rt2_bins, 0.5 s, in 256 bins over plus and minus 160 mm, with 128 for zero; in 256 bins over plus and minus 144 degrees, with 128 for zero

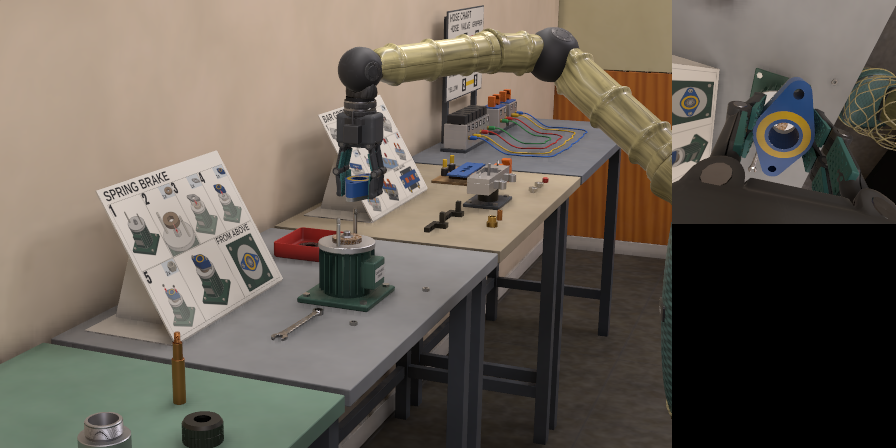R 770 -190 216, 0 0 -100, -98 21 0, 53. Camera 413 1890 680, 19 -95 -25, -98 -19 0

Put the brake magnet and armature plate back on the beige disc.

0 141 155 114 128 128 128 156
